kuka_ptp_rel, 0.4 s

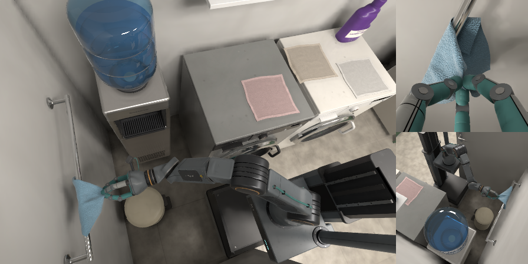R joints 32 45 96 121 62 9, 762 -278 188, 100 1 -8, -8 0 -100, 0, tips 0 -7 147, 7 4 148, -7 5 147. Torso joints 461. Camera 565 -108 1057, -21 -32 -92, -95 31 11

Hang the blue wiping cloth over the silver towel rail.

PTP_REL {A1 0.06, A2 0.81, A3 -0.02, A4 0.07, A5 0.76, A6 -0.85}
GRIP(46.3)
